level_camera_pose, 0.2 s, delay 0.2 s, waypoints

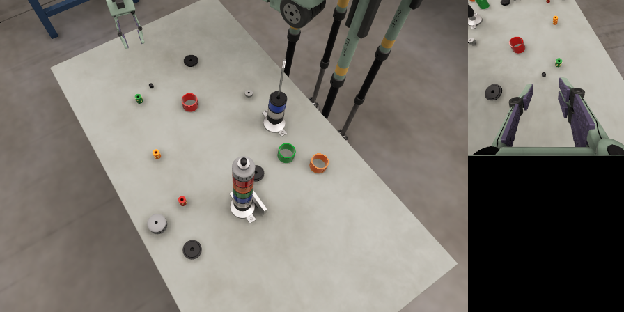R -370 964 953, 22 78 -58, -94 1 -34, 46. Base. Camera 1117, -1 89 45, 100 1 0
R408741488522578442406501466046 B500500500

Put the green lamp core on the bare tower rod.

R408753468525576441408500461046
